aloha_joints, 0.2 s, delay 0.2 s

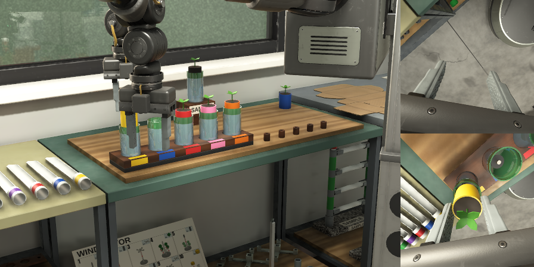R joints 100 -15 -119 63 -66 23 53, 553 58 172, 0 0 -100, -88 -47 0, 42. L joints 100 37 -117 129 -69 -7 94, 400 250 147, 0 0 -100, -100 -9 0, 64. Torso joints 768. Base. Camera -141 1298 518, 36 -89 -29, -93 -37 -1
[1.738, 0.648, -2.038, 2.260, -1.201, -0.123, 1.645, 0.58, 1.748, -0.265, -2.073, 1.101, -1.145, 0.397, 0.922, 0.38, 0.768, 0.000, 0.000, 0.000]

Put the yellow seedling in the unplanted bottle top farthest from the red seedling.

[1.740, 0.649, -2.037, 2.262, -1.202, -0.122, 1.647, 0.58, 1.705, -0.283, -2.134, 1.080, -1.084, 0.388, 0.937, 0.36, 0.768, 0.000, 0.000, 0.000]
